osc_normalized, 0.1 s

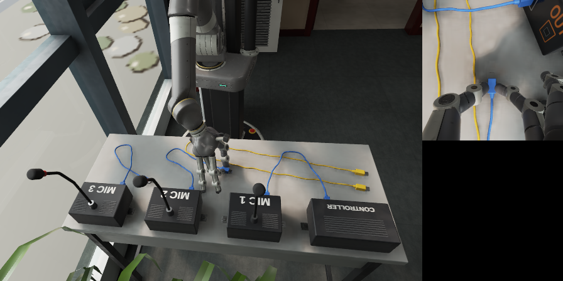R 525 196 24, 7 45 -89, 99 -15 1, 10, tips 0 -19 174, 30 99 174, 0 14 175, -30 109 169. Base. Camera 1075 400 831, -61 -27 -74, -32 95 -8

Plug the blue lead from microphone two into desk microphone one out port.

[-0.001, 0.000, 0.026, -0.002, -0.058, -0.001, 1.00, 0.000, 0.000, 0.000, 0.000, -0.021, 0.012, 0.000, 0.000, 0.000, 0.000, 0.024, -0.016, 0.000, 0.000, 0.000]
